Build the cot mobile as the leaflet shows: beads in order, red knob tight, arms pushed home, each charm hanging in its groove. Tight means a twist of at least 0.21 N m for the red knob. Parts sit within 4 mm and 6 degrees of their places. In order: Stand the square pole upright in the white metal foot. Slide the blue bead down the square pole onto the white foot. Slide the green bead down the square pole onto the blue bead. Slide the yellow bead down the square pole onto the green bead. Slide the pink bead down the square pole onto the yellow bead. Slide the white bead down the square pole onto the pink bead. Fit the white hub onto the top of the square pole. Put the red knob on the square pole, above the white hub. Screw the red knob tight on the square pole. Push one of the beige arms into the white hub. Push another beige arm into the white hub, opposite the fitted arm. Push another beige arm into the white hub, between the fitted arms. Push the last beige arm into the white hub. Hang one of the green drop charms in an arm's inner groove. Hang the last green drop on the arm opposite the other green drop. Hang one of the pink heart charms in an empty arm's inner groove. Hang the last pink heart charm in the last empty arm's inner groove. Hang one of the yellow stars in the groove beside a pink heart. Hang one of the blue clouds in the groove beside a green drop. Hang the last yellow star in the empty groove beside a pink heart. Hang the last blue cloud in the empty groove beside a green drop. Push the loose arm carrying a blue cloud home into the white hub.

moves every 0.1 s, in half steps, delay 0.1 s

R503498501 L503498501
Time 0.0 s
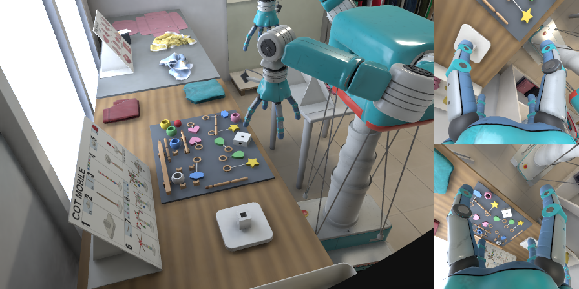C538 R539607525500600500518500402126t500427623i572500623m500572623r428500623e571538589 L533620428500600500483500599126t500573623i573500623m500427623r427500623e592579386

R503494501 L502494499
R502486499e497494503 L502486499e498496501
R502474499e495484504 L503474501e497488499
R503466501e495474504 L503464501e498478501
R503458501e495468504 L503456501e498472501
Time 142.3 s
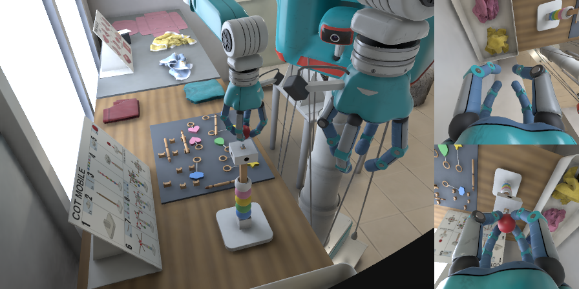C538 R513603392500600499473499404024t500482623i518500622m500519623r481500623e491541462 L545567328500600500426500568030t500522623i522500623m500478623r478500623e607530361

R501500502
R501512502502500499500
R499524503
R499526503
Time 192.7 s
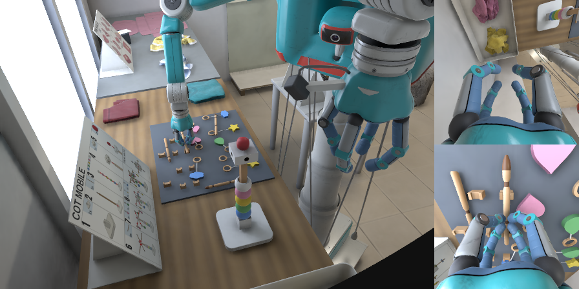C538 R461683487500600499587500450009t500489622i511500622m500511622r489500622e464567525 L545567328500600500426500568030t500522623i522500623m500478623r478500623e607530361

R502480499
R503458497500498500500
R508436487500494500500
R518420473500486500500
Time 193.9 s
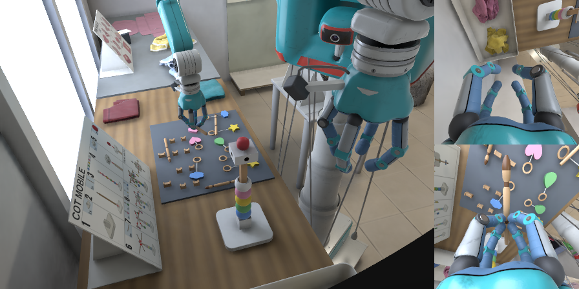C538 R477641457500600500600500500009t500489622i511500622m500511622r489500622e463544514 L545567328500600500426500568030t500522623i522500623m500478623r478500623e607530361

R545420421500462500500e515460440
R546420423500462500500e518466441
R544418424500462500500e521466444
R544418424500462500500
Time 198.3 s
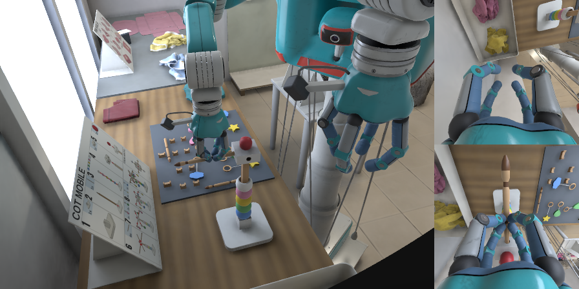C538 R494616388500600500552500585008t500490622i511500622m500511622r489500622e494547459 L545567328500600500426500568030t500522623i522500623m500478623r478500623e607530361

R512494504501500496500i481498488m499481488r519498488
R517494507501500496500i481498488m499481488r519498488
R517494507501500496500i481498488m499481488r519498488
R512494504i481498488m499481488r519498488
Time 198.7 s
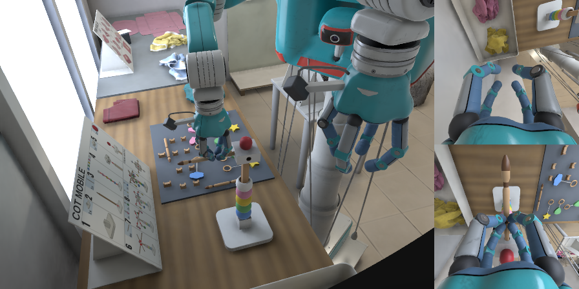C538 R496616388502600501552498585008t500490621i511500622m500511622r489500622e494547459 L545567328500600500426500568030t500522623i522500623m500478623r478500623e607530361

R508494504501500497500i481498488m499481488r519498488
R505494502i481498488m499481488r519498488
Ri481498488m499481488r519498488
Rt500511493i482498488m499481488r518498488
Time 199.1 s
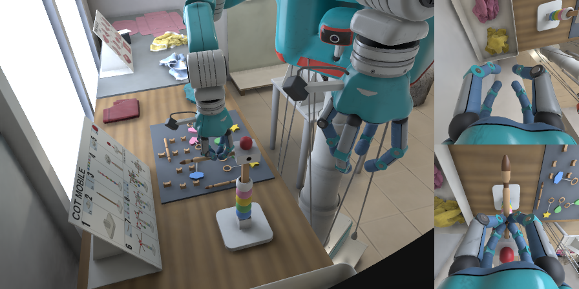C538 R497616388503600501552497585008t500490621i511500622m500511622r489500622e494547459 L544567328500600500426500568030t500522623i522500623m500478623r478500623e607530361

Rt500506497i491499495m499491495r509499495
Rt500499500i500500501m500501500r499500500
Rt500498500i502500500m500502500r498500500
Rt500498500i503500500m500503500r497500500
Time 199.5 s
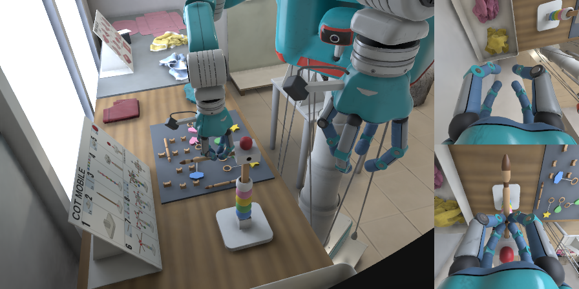C538 R497616388504600501552497585010t500488622i512500623m500512623r488500622e494547459 L544567328500600500426500568030t500522623i522500623m500478623r478500623e607530361

Rt500496500i504500499m500504500r496500500
Rt500493501i508500501m500508501r492500501
Rt500493501i508500501
Rt500494501
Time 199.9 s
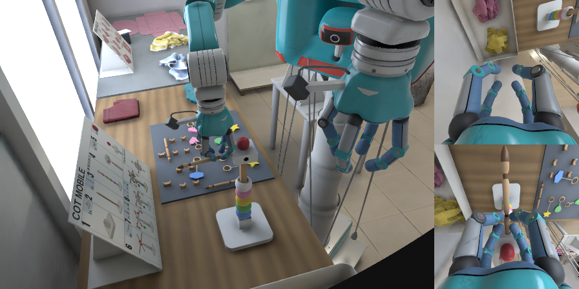C538 R498616388504600501552497585020t500483622i517500622m500517623r483500623e494547459 L545567328500600500426500568030t500522623i522500623m500478623r478500623e607530361

Rm500503500r497500500
hold
R501498502
hold
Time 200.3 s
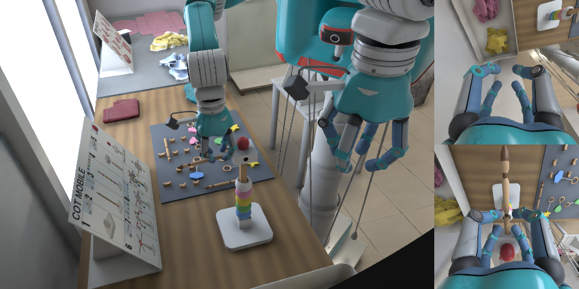C538 R498616388504600501552497585029t500479623i521500623m500521623r479500623e494547459 L545567328500600500426500568030t500522623i522500623m500478623r478500623e607530362

R501486502
R501468502
R502446506
R503428509498504501500
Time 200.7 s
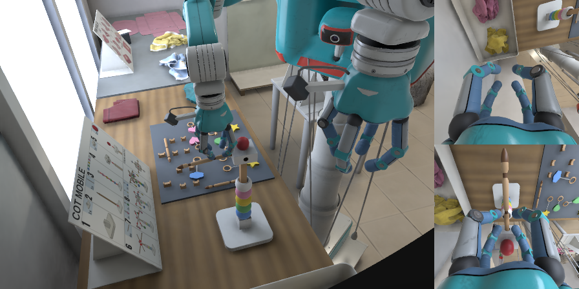C538 R498612389504600501552497585029t500479623i521500623m500521623r479500623e493545459 L545567328500600500426500568030t500522623i522500623m500478623r478500623e607530362

R504432530500516500500
R506454561500532500500
R507476588501546502500
R507490607503556501500e441454581
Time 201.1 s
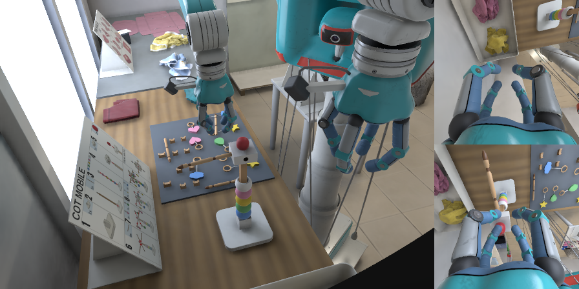C538 R498600398503600500566498575029t500479623i521500623m500521623r479500623e486535467 L545567328500600500426500568030t500522623i522500623m500478623r478500623e607530362

R510496615503560501500e449454585
R513498618503560501500e458458586
R512498621502558499500
R509498619502554499500
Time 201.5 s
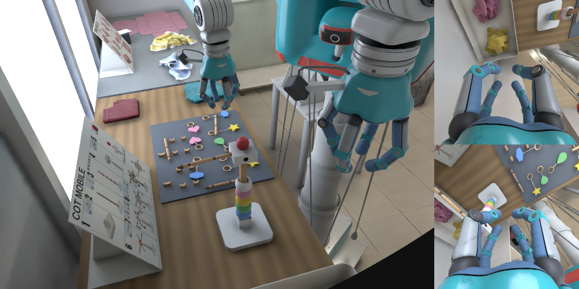C538 R500600423502600500592498539029t500479623i521500623m500521623r479500623e475525485 L545567328500600500426500568030t500522623i522500623m500478623r478500623e607530361

R507504618503554501500
R503514615501552502500
R497532609500548500500
R488552599502544499500
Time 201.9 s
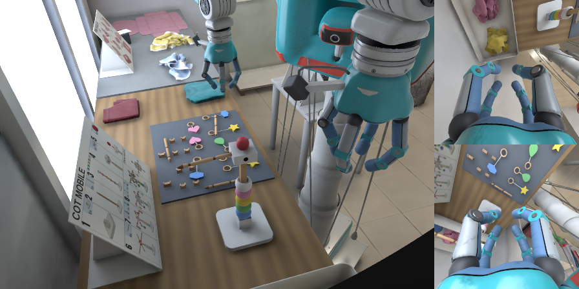C538 R501602448501600499600499500029t500479623i521500623m500521623r479500623e469520506 L545567328500600500426500568030t500522623i522500623m500478623r478500623e607530362

R479570587502542499500
R473582577501538502500
R471586571501534502500e488542544
R471586571500532500500e490540546
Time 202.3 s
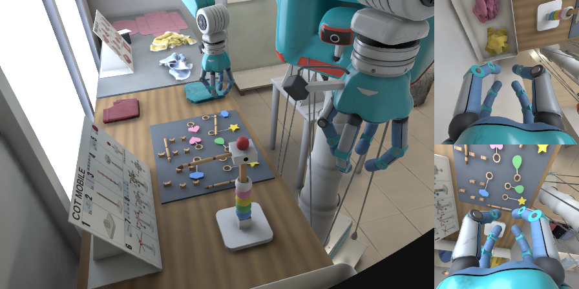C538 R496619467501600499595499470029t500479623i521500623m500521623r479500623e465527520 L545567328500600500426500568030t500522623i522500623m500478623r478500623e607530362

R477582574500530500500
R481582580501526502500
R487578585501522502500
R494574589500520500500
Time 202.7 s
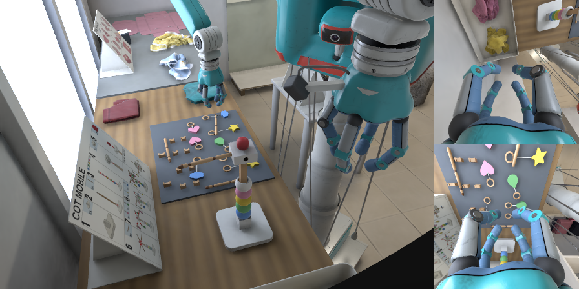C538 R491638483500600500587499450029t500479623i521500623m500521623r479500623e464537531 L545567328500600500426500568030t500522623i522500623m500478623r478500623e607530361

R499570591500518500500e510546566
R500568593500516500500e518552576
R503568594498514501500e522548577
R503568594499514503500e528544575 Le502500499
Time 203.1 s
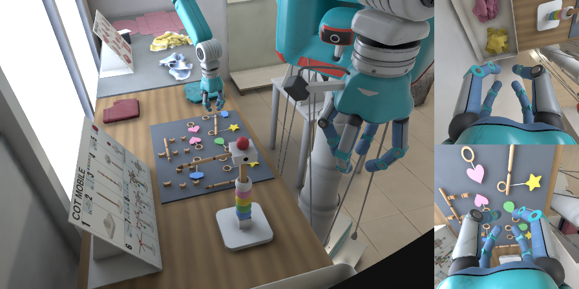C538 R490654503501600499579499439029t500479623i521500623m500521623r479500623e466547546 L545567328500600500426500568030t500522623i522500623m500478623r478500623e607530362

R500562587501510502500e529542566 Le499498498
R501556576500508500500e530538555
R501544559e522526541
R499530540500502500500e515518526
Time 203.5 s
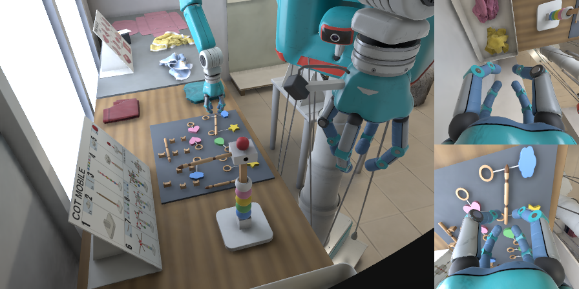C538 R491668520500600499574499433029t500479623i521500623m500521623r479500623e472556561 L545567328500600500426500568030t500522623i522500623m500478623r478500623e607530361

R500518523e510512518
hold
hold
hold
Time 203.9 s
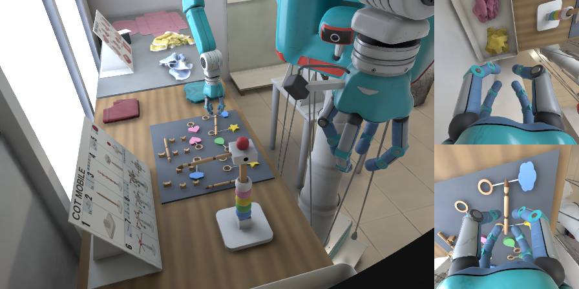C538 R490671524500600499574499433029t500479623i521500623m500521623r479500623e475558565 L545567328500600500426500568030t500522623i522500623m500478623r478500623e607530361

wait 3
R500498500
hold
hold
R501502502
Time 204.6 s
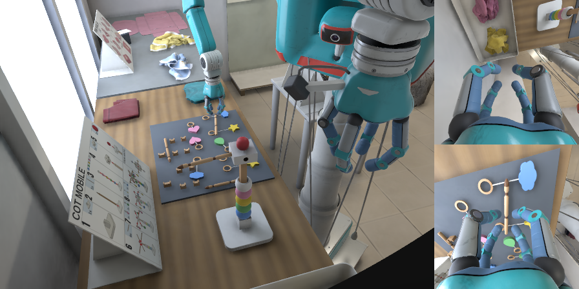C538 R490671524500600499574499432029t500479623i521500623m500521623r479500623e475559565 L545567328500600500426500568030t500522623i522500623m500478623r478500623e607530361

R501516502
R502532499e505534502
R502544499e510548503
R501548502502502499500e511550502
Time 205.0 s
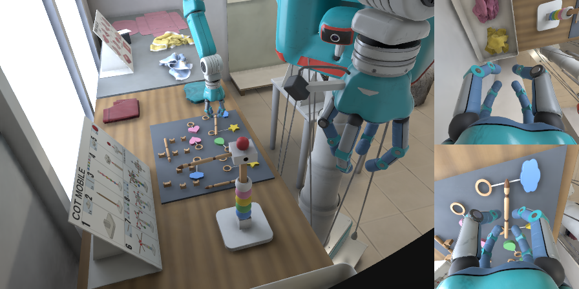C538 R490677524501600499574499432029t500479623i521500623m500521623r479500623e475562564 L545567328500600500426500568030t500522623i522500623m500478623r478500623e607530361

R500542500e513548502
R503530501e515538506
R503514501
hold
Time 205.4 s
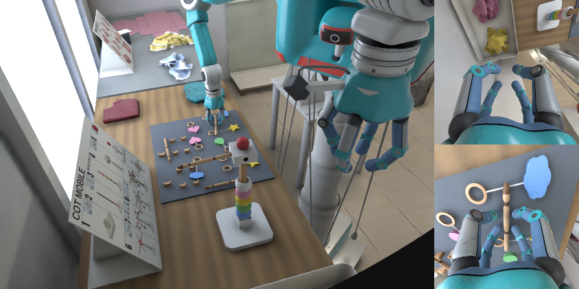C538 R490685524501600500573499432029t500479623i521500623m500521623r479500623e478572565 L545567328500600500426500568030t500522623i522500623m500478623r478500623e607530361

hold
Rt500503500i496500500m500496500r504500500
Rt500504500i495500500m500495500
Rt500504500i495500500m500495500r504500500
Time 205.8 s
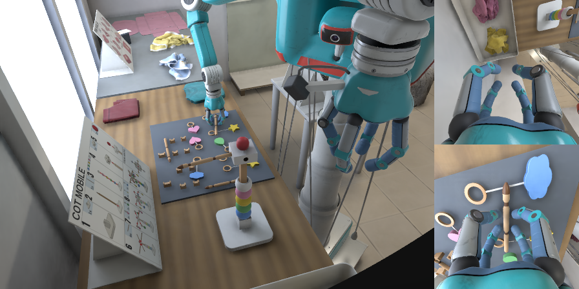C538 R490685524501600500573499432027t500480623i520500623m500520623r480500623e478573565 L545567328500600500426500568030t500522623i522500623m500478623r478500623e607530361

Rt500504500i495500500m500495500r505500500
Rt500504500i495500500m500495500r505500500
Rt500504500i495500500m500495500r505500500
Rt500504500i494500500m500494500r505500500
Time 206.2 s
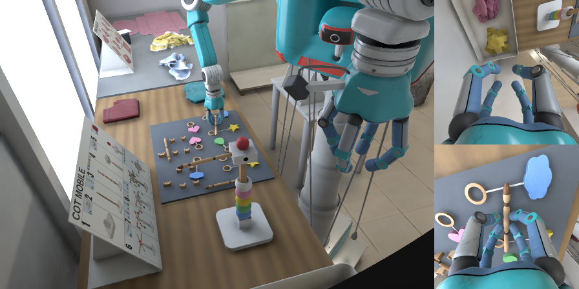C538 R490685524501600500573499432017t500485623i515500624m500515624r485500623e478573565 L545567328500600500426500568030t500522623i522500623m500478623r478500623e607530361

Rt500503498i494500497m500494497r506500497
Rt500509495i485500491m500486491r514500492
Rt500514491i478500485m500478485r521500486
Rt500514491r521500486
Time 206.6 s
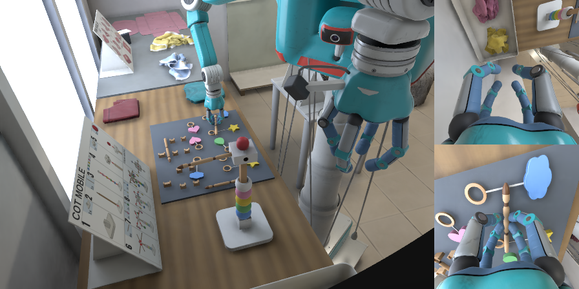C538 R490685524501600500573499432013t500486622i512500623m500512623r487500623e478573565 L545567328500600500426500568030t500522623i522500623m500478623r478500623e607530361

hold
Rt500513493r520500488
hold
hold
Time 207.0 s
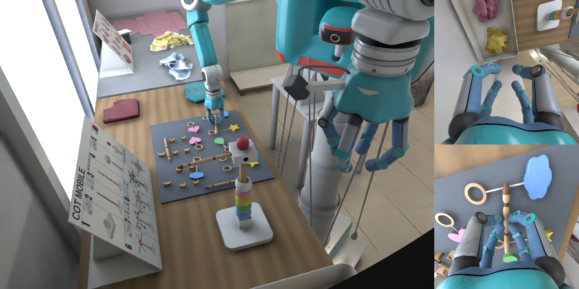C538 R490685524501600500573499432011t500487622i512500622m500512622r487500622e478573565 L545567328500600500426500568030t500522623i522500623m500478623r478500623e607530361

R500478500
R501456496501494502500e503476516
R502436482500480500500
R505422471500464500500
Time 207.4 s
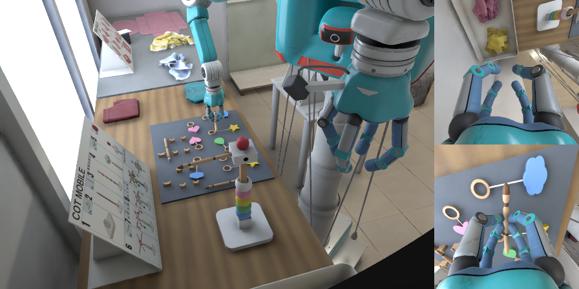C538 R490679523500600500576500435011t500487622i512500622m500512622r487500622e478570567 L545567328500600500426500568030t500522623i522500623m500478623r478500623e607530361

R502426455500448500500
R503438446500438500500
R504444444500434500500
R506446443499434498500
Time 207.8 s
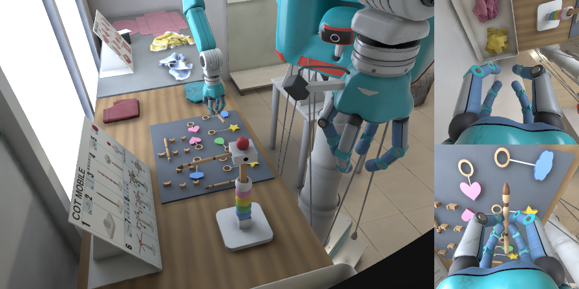C538 R491664513500600500596500471011t500487622i512500622m500512622r487500622e475562565 L545567328500600500426500568030t500522623i522500623m500478623r478500623e607530361

R505446439499432498500e479486463
R505446439500432500500e478486459
R504444437500432500500e480490460
R504444437500432500500e481490456
